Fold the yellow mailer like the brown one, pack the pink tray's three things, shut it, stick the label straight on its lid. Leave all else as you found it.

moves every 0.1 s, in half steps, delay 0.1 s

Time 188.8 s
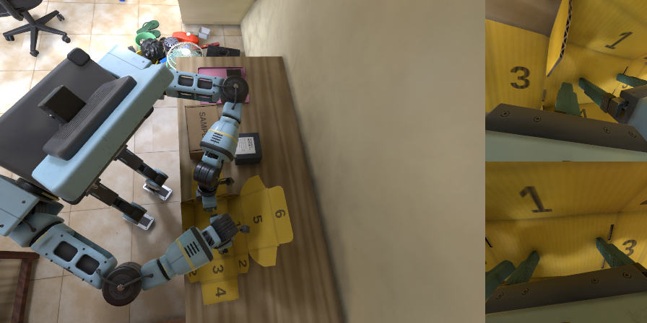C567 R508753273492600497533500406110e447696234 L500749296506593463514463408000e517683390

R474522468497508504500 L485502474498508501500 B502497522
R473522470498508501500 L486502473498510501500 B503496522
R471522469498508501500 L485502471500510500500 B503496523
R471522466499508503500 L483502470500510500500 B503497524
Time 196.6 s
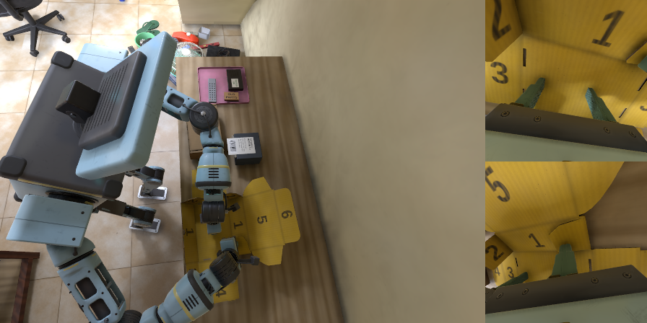C567 R526749266523589538525533409000e449704203 L503753286499600500515500401079e493684361

R453504462498500504500
R438500433493500509500
R436494407487502513500
R450488388479504514500
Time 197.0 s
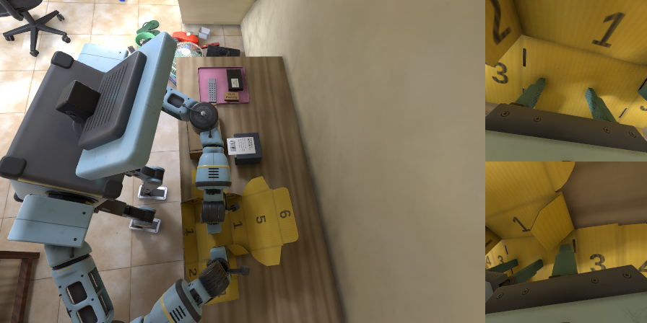C567 R514748252519593533522529407000e437700195 L503753286499600500515500401079e493684361

R466484380477506508500
R453494390477508488500
R426506408481508467500
R408514437486506455500
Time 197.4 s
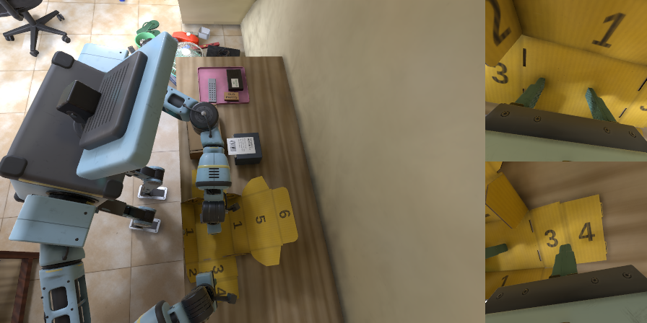C567 R502747229528595517518512402000e417690188 L503753286499600500515500401079e493684361

R405518466492504451500e345400493
R424516498497502460500e388428507
R454512524502502474500e445464509
R483510542503500488500e488498501
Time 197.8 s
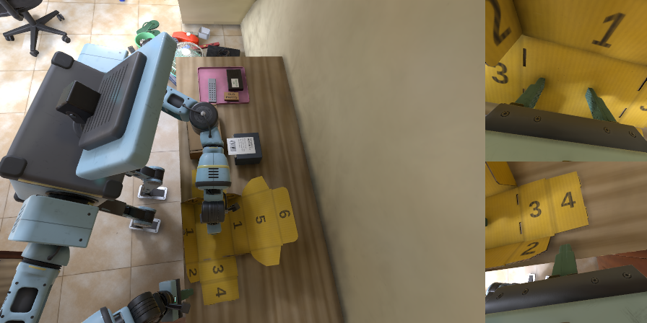C567 R485750227554583513518503402000e393675188 L503753286499600500515500401079e493684361

R498508552e514516495
R522504544502498506500
R547504528507496517500
R553498516512492527500
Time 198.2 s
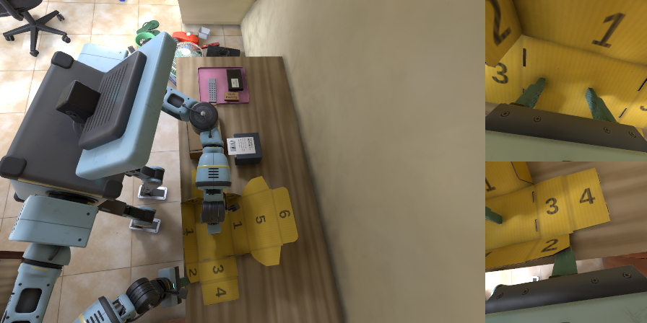C567 R489751236551584516519507402000e400681187 L503753286499600500515500401079e493684361

R545488514519488535500
R538482517523486538500
R535482531522490546500
R532482549518492553500
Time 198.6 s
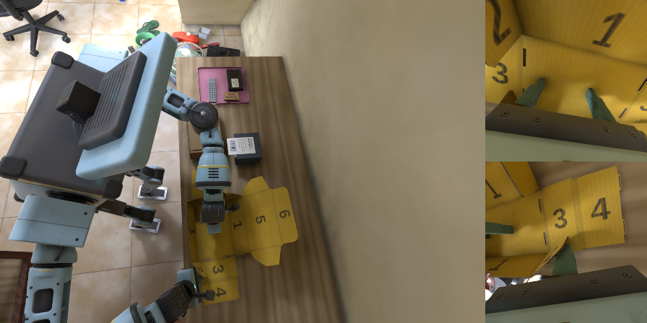C567 R497748240523592533522528407000e417689188 L503753286499600500515500401079e493684361

R525488562512494549500
R516496567507498540500
R493506563502500524500
R470512555497500510500
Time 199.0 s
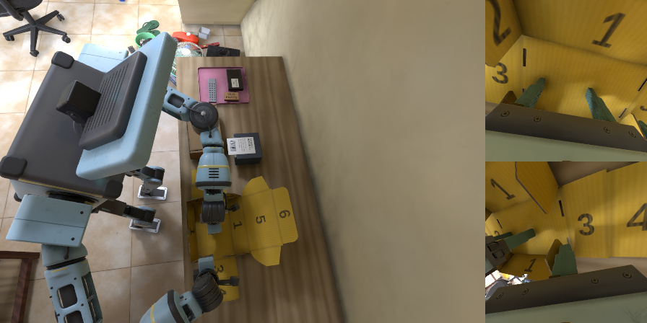C567 R500746254495592539516539409000e436697194 L503753286499600500515500401079e493684361

R457512542
R456510530
R473506514
R494504504
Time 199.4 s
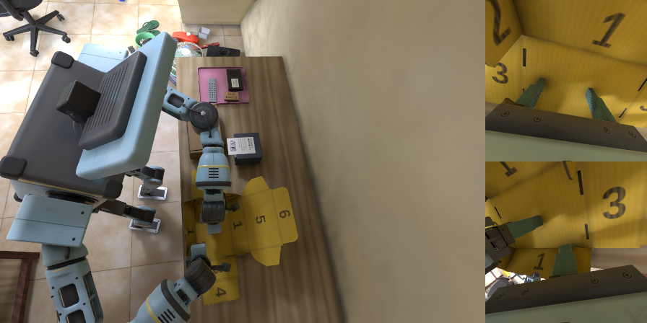C567 R491748261494593537515538409000e434697193 L503753286499600500515500401079e493684361

R530502501496502500500e527498510
R560502503490500499500
R577502506488500499500
R575500504488496499500
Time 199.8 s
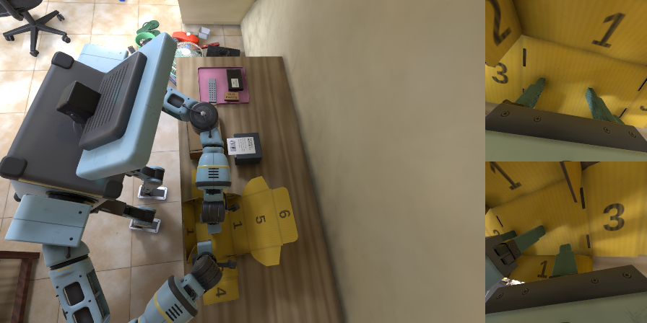C567 R502748262495595532515532407000e443698198 L503753286499600500515500401079e493684361

R550464498485474491500
R523426490483446483500e533460513
R511418487482432481500e525452508
R511434485485428487500e523464510
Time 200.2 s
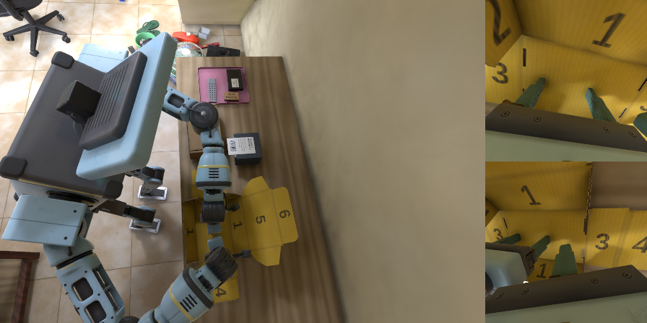C567 R509736260496598519548518414000e452692202 L503753286499600500515500401079e493684361

R517458485487426491500e525476514
R523478484492424495540e523484514
R525492482494424497540
R527498482494424497540
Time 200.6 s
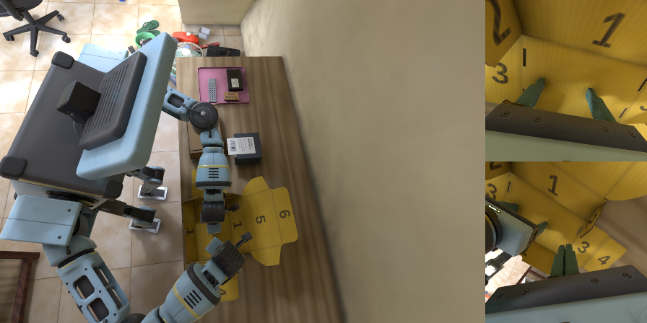C567 R513729257494599509588510453016e457688205 L503753286499600500515500401079e493684361

R527500482494424499540
R525502484494426499540
R521502486496436498540
R515502491496452498540
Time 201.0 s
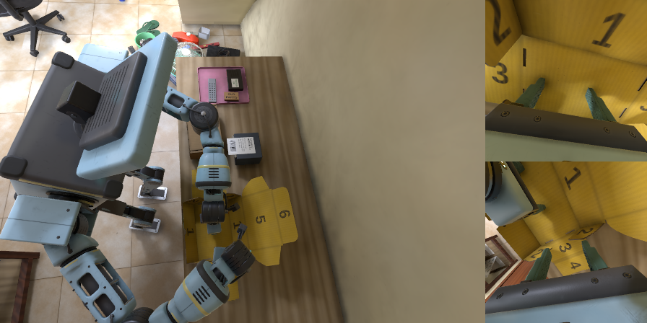C567 R518729253493600501600507504074e461688208 L503753286499600500515500401079e493684361

R509500493498474498536
R506500496500490500500
hold
R502502500
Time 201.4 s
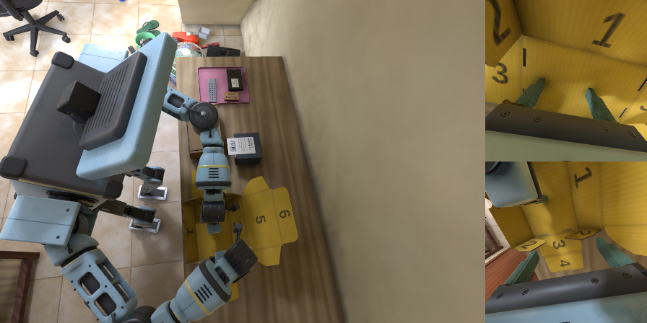C567 R519729252493600499598507516110e461688208 L503753286499600500515500401079e493684361

hold
hold
R496514498500500498500
R490526499e487502489
R492528499498500504500
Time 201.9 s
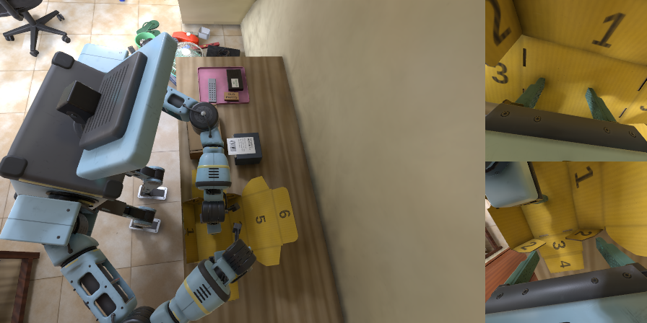C567 R517732252494600499599506516110e460688207 L503753286499600500515500401079e493684361

R496520500499500512500
R486514497
R469510493500500502500
R459512491498500502500
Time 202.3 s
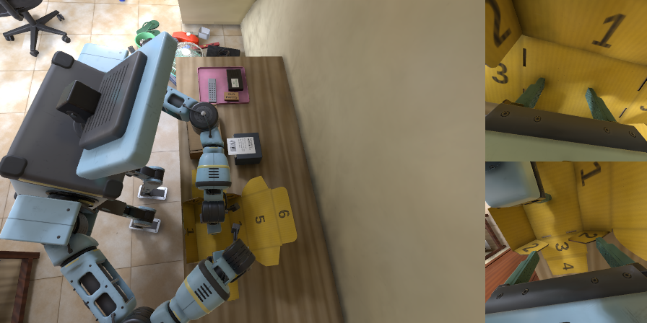C567 R514733252491600499598509516110e459689206 L503753286499600500515500401079e493684361

R459516491 L502516504
R475520494500500498500 L502494504
R490524497503500490478 L502466506500500500460
R498524498501500494500 L501420512500500500460e508448519
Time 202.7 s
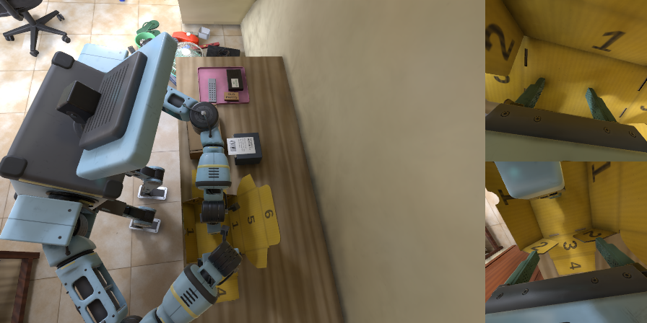C567 R509734251498600500599502516109e452689201 L503750286499600500515500401080e494683362

R500522498500502500460 L498394524500500500460e511432531
R502522500500500502473 L494398551500502500500e517436555
R504522502498500502470 L490420577500504500460e521450585
R504522506 L486456599500508500460e523466602
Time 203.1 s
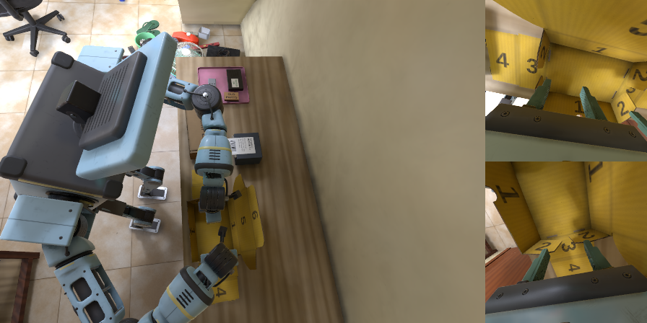C567 R510736251499600500599501516052e452690201 L502729297500600500514500401043e497669374

R505520510500500498487 L485490614500510502460
R503524516502500496500 L484506622500510502472
R504524520501500494495 L484512622502510502500
R502528520501500492500 L484516620502512502500e494502617
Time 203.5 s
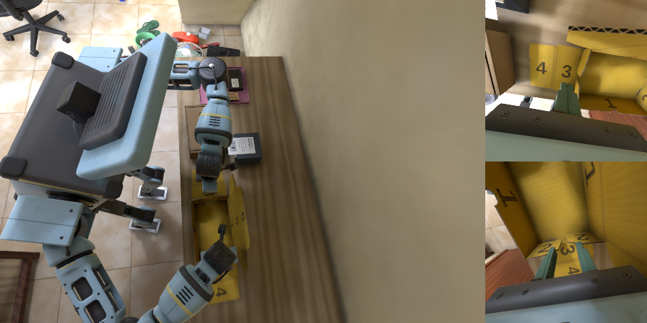C567 R510738254504600501599496516032e452691202 L498728322500600500506500400000e499668400

R500528518501500492497 L486522616500512502500e485502614
R497532512502500496500 L486538598500508502500e482518598
R499534508500500498500 L490558575502506502500
L496574543
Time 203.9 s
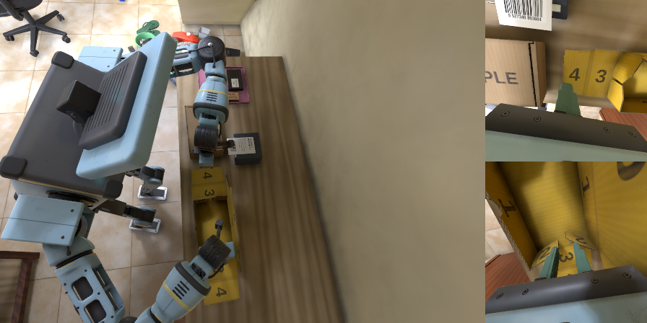C567 R511739257510599502598489516029e452692201 L495736344500600500499500400000e496672420

R496532500 L499580514
L502570502
L504554498
L504538500
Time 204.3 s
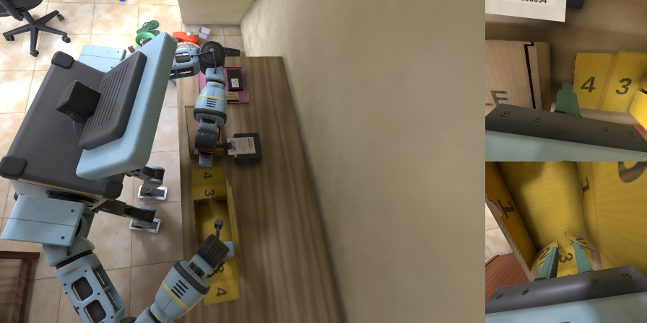C567 R511739257511599502598489516029e452692201 L495751346499600500499500400000e497680421

L502528500
L502516500
hold
L502504498500502500500
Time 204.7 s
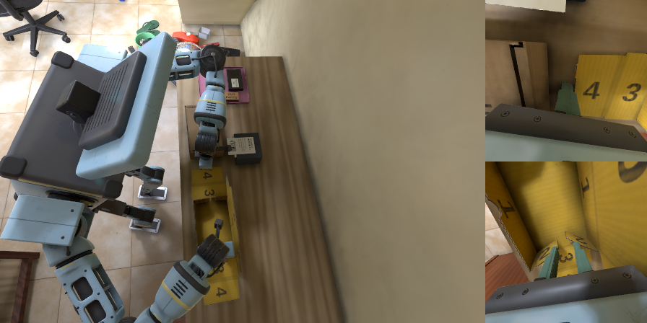C567 R511739257511599501598489516029e452692201 L494754346500600500499500400000e496682421

hold
L502504498500500500500
hold
R498530500500500504503
R500528500502500496500
R502524500503500488500
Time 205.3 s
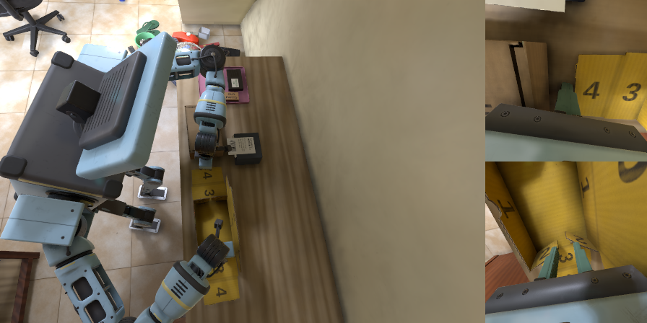C567 R511739258512599502598488516031e451693201 L494754346500600500498500400000e496682421

R502522498501500492500
hold
R502524498500500500500
hold
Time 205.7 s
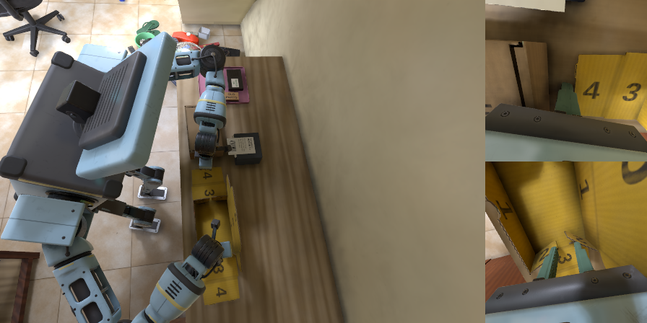C567 R510739258518598503597482516032e449693200 L494754346500600500498500400000e496682421

hold
hold
R506522498503500492505 L505504488e503494490
R508520499505500484500 L508504477500498500500
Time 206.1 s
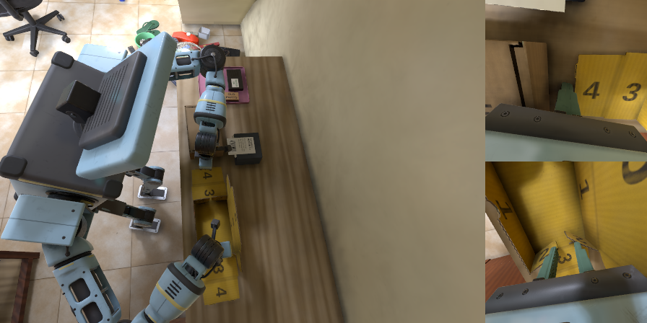C567 R511739258521598503596479516037e448692199 L495754346500600500498500400000e497682420

R504522498503500488500 L508504477
L505502486498500498500
L505494486495498482500
L505484484493494464500
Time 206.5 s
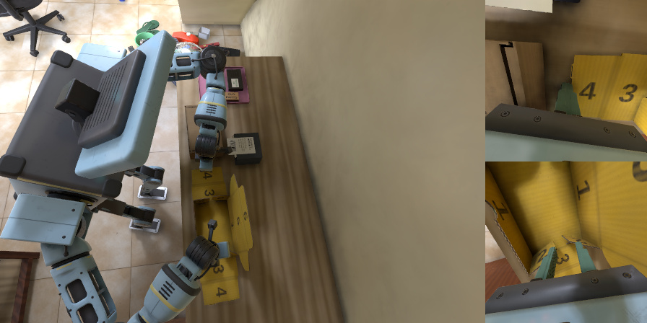C567 R511739258526597504595474515036e446692198 L495753344505600500500500400000e497681418

L503478486490486453500
L501478488484474451500
L501482486475460464500
L501482486468452481500e501512506
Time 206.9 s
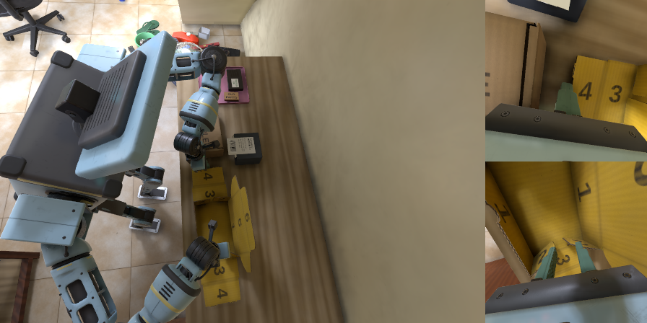C567 R511739258526596504595474516036e446692198 L495749342536593495518488402000e498680416

L501476486463470495500
L501468484462494501540
L502464476458514504540
L505462463454524504540
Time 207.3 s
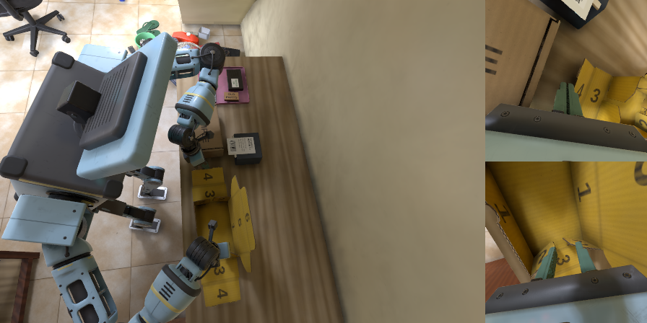C567 R511739258526596504595474516036e446693198 L495743339538589473527462411017e494682427

L508466455450524504537e464522573
L512472449450522506500e468526555
L515482439460522507500e487520517
L516490428477520508500e512508477
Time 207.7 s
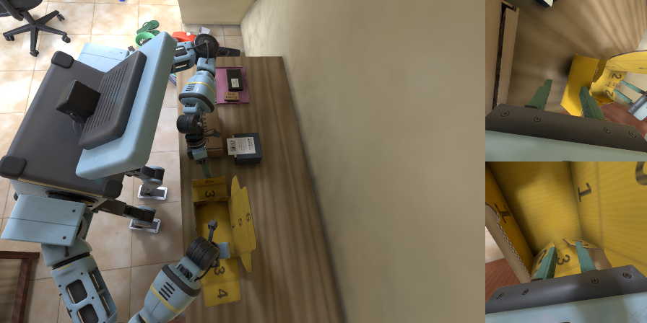C567 R511739258526597504595474516036e446693198 L497737328526575440515435425054e489687438

L516494422491516509500e528500449
L516498422499512510500e534490429
L516500422509508509500
L516502428514506505500
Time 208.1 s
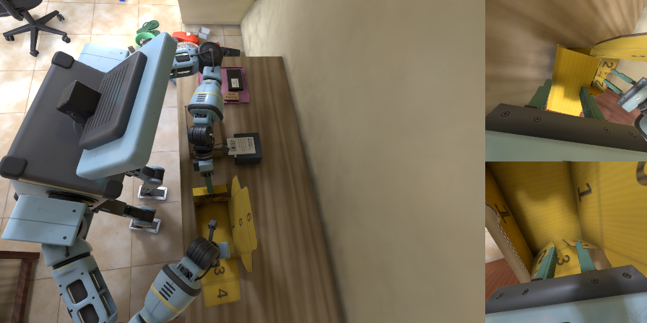C567 R511739258526596504595474515036e446693198 L500736312515576437512435425054e496685423

L512502453510504501500
L506512477504502502500
hold
hold
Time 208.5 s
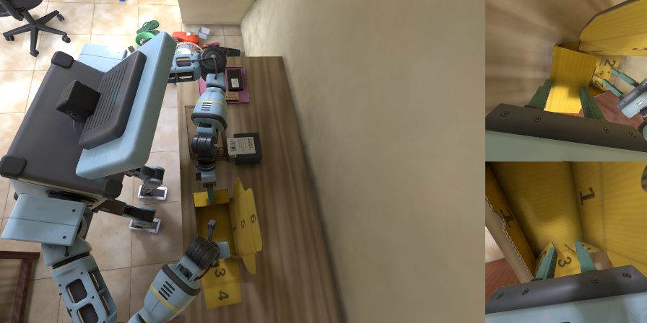C567 R511739258526597504595474516036e446693198 L501734307512580441511439421054e498682416

L502508498
L502498504500500500508
R502524498500500502500 L501498506
R501524494500500504496 L501504508500500500508
